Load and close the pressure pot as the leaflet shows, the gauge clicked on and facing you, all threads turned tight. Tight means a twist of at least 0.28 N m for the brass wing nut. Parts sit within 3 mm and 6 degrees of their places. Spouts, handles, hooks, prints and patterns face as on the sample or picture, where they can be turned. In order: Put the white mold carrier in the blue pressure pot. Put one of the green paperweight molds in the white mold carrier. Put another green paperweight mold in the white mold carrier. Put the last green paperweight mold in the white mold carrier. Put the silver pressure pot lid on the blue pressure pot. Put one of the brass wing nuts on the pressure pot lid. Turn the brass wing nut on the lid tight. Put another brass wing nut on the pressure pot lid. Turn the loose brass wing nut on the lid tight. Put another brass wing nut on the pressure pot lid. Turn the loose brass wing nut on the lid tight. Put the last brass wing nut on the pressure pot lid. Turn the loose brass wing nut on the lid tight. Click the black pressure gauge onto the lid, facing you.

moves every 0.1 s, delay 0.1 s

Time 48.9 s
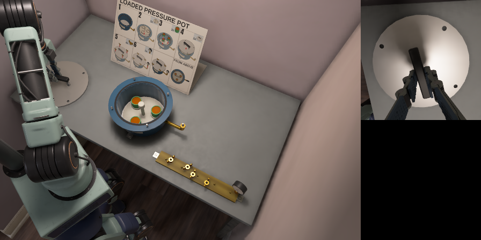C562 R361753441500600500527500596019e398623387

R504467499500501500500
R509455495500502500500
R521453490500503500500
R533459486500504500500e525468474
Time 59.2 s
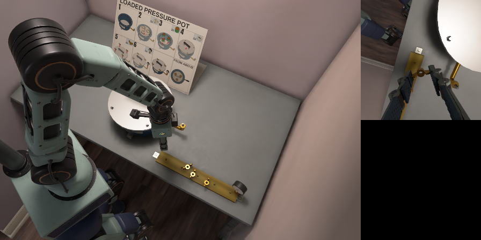C562 R481731356500600500477500597039e440588325

R486483517500463501500
R486483517500463501500
R485483517500463501500
R485484517500463500500
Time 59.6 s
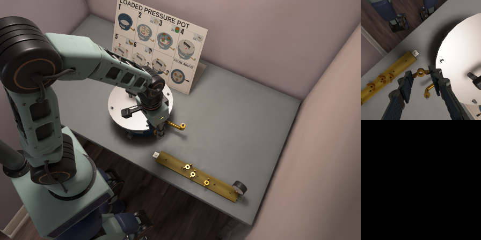C562 R475723363500600499429500571039e433586324

R485485517501463500500
R486489517501463501500
R487495516500466501500
R491504511500474500500
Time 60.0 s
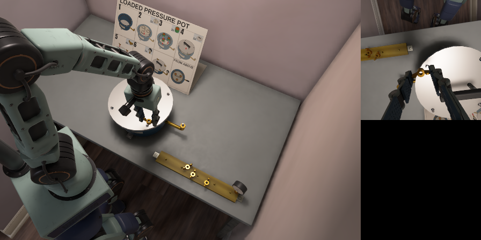C562 R469718370500600500403500523039e429585324

R496510504500485500500
R499508500
R500503500
R500500500500500500500
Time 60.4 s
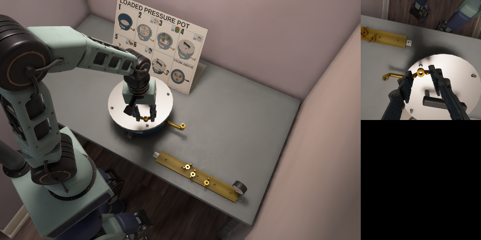C562 R467721372500600500400500503039e431586325

hold
R500501500
R500506500
R500512500
R500515500
